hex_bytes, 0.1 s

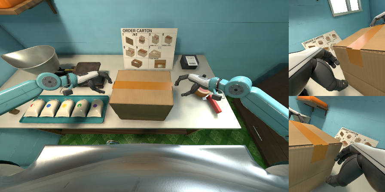R 193 421 302, -50 87 2, -42 -26 87, 49, tips 16 15 125, 21 79 125, 4 79 126. L -209 421 319, 50 87 -2, -48 26 -84, 50, tips 15 -15 124, 21 -79 125, 4 -80 125. Base. Head 0 58. Camera 608, 0 85 52, 100 0 0

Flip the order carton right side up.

8097F580C7D783980F7C28008008008008008008008008008107F980280A83A7F47AB800800800800800800800800800800800800800800
